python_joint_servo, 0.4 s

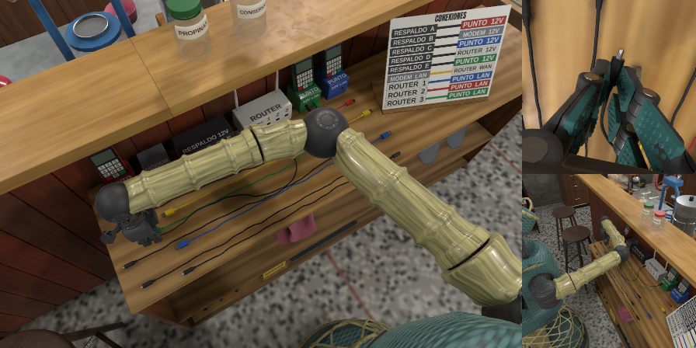R joints 93 0 87 77 -87 -88 4, 730 280 65, 0 0 -100, 96 -28 0, 11. Torso joints 522. Base. Camera 293 190 958, 40 -26 -88, -59 -81 -3
arm.servo_j([1.620, -0.008, 1.521, 1.347, -1.516, -1.531, 0.062])
arm.gripper.move(0.011)
torso.move(0.522)
base.move(0.000, 0.000, 0.000)

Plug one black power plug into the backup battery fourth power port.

arm.servo_j([1.655, 0.188, 1.537, 1.539, -1.484, -1.558, 0.460])
arm.gripper.move(0.000)
torso.move(0.523)
